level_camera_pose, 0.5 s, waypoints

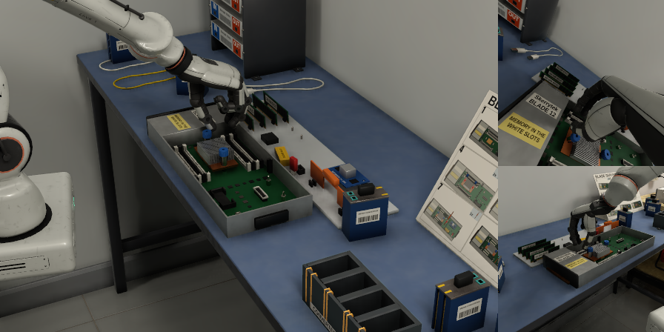R -83 851 1708, 9 99 5, 90 -11 42, 24, tips 24 44 177, 33 90 178, 9 90 178, -14 57 94, -31 56 85. Base. Camera 1805, -1 49 87, 100 2 0
R479713677509599505590489542024t500500500i500500500m500500500r500500500l500500500 B500500500

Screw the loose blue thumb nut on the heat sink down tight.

R481713670510599505590489542025t497499499i500501500l501500500
